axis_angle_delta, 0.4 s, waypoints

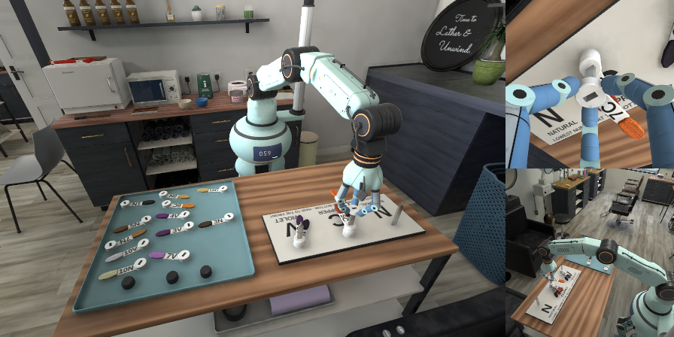R 668 87 116, -1 2 -100, -90 -43 0, 24, tips 0 -19 146, 18 11 146, -18 10 146. Base. Camera 1097 -277 567, -83 16 -53, 21 98 -3

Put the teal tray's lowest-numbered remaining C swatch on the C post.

position: 0.0 0.0 -1.4; gripper: 0.9; thumb: 0.0 2.1 -1.1; index: -2.6 -1.5 -1.6; middle: 2.9 -1.7 -2.0
base: 0.0 0.0 0.0
